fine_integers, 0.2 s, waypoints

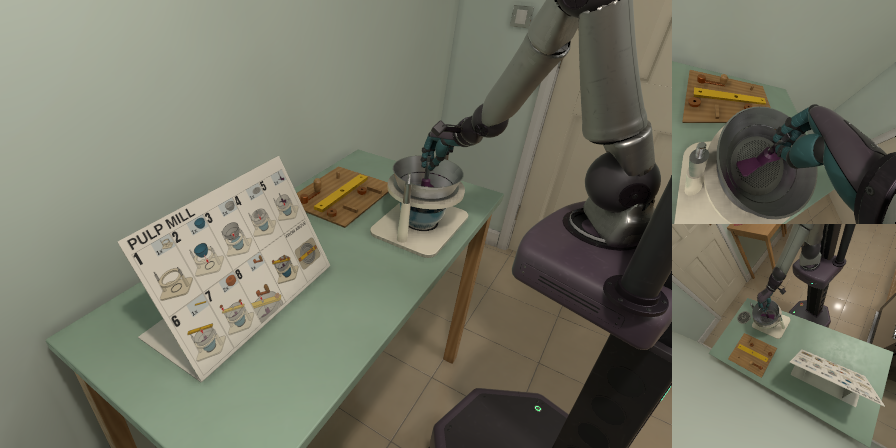R 500 -17 194, 23 3 -97, 91 -36 20, 0, tips 15 43 124, 26 58 126, 6 48 124, -10 43 56, -22 41 51. Base. Camera -158 860 719, 64 -53 -56, -64 -77 1
50000,-1701,19368,24835,17153,3054,0,1504,4254,12356,2637,5818,12646,621,4818,12364,-1013,4299,5601,-2177,4147,5121,0,0,0

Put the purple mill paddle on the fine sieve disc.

49922,-1831,19308,24838,17147,3061,0,1684,6130,11560,2154,4582,12195,546,4189,12031,-1037,4244,5627,-2112,4068,5140,1,-2,0
